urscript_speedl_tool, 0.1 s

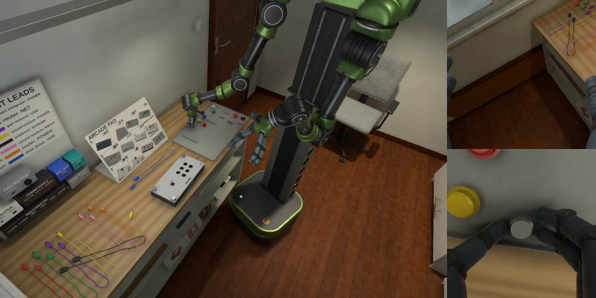R -131 1163 1353, 0 100 0, -25 0 -97, 29, tips 0 -24 145, 12 22 146, -12 22 147. L 109 662 633, -61 53 -59, -49 34 81, 126, tips 0 75 145, 12 -75 147, -12 -74 146. Base. Camera 1184, 5 72 70, 100 -7 0

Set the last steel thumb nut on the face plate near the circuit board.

speedl(in_tool([0.000, 0.000, 0.000, 0.00, 0.00, 0.00]), a=5) # right
rq_move(216) # right
set_thumb([0.000, 0.000, 0.000]) # right
set_index([0.000, 0.000, 0.000]) # right
set_middle([0.000, 0.000, 0.000]) # right
speedl(in_tool([0.000, 0.000, 0.000, 0.00, 0.00, 0.00]), a=5) # left
rq_move(0) # left
set_thumb([0.000, 0.000, 0.000]) # left
set_index([0.000, 0.000, 0.000]) # left
set_middle([0.000, 0.000, 0.000]) # left
set_base([0.000, 0.000, 0.00])
